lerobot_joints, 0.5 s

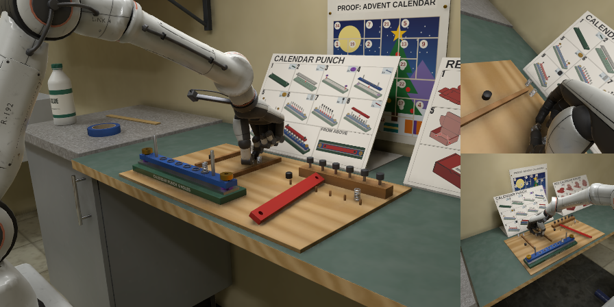R joints 1 21 95 24 34 -57, 740 64 872, 6 2 -100, 92 39 7, 4, tips 24 48 155, 25 85 157, 9 61 105, -14 57 94, -31 56 85. Torso joints 363. Base. Camera -57 -750 1229, 63 72 -28, 74 -67 -5
{"j1.pos": 1.4, "j2.pos": 20.8, "j3.pos": 95.3, "j4.pos": 23.9, "j5.pos": 34.3, "j6.pos": -56.7, "grip.pos": 3, "thumb_x.pos": 24.2, "thumb_y.pos": 48.3, "thumb_z.pos": 154.5, "index_x.pos": 25.1, "index_y.pos": 85.3, "index_z.pos": 157.1, "middle_x.pos": 9.2, "middle_y.pos": 61.5, "middle_z.pos": 105.1, "ring_x.pos": -13.9, "ring_y.pos": 57.2, "ring_z.pos": 94.0, "little_x.pos": -30.5, "little_y.pos": 55.7, "little_z.pos": 84.9, "t1.pos": 362.6, "forward.pos": 0.0, "left.pos": 0.0, "turn_left.pos": 0.0}

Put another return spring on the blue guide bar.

{"j1.pos": 1.4, "j2.pos": 20.7, "j3.pos": 95.3, "j4.pos": 23.9, "j5.pos": 34.3, "j6.pos": -56.7, "grip.pos": 0, "thumb_x.pos": 24.3, "thumb_y.pos": 50.1, "thumb_z.pos": 154.6, "index_x.pos": 25.9, "index_y.pos": 79.3, "index_z.pos": 155.9, "middle_x.pos": 9.2, "middle_y.pos": 61.6, "middle_z.pos": 105.3, "ring_x.pos": -13.9, "ring_y.pos": 57.3, "ring_z.pos": 93.1, "little_x.pos": -29.4, "little_y.pos": 55.7, "little_z.pos": 84.2, "t1.pos": 362.7, "forward.pos": -0.1, "left.pos": 0.0, "turn_left.pos": 0.0}
